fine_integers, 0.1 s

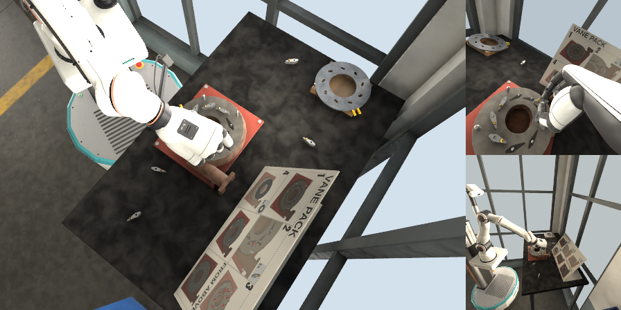R 652 183 94, -6 22 -97, 88 47 5, 0, tips 25 50 154, 26 79 157, 9 64 89, -15 61 80, -31 59 72. Base. Camera 940 62 881, -27 17 -95, 54 84 0
65194,18347,9370,-15155,-25465,-2408,0,2529,5018,15397,2604,7863,15689,919,6375,8912,-1471,6084,7963,-3117,5923,7249,0,0,0

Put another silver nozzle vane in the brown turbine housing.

65788,21168,8762,-16051,-25028,-2627,0,2578,5593,15148,2706,7353,15442,916,6377,8902,-1504,6125,7900,-3055,5921,7302,-3,5,1
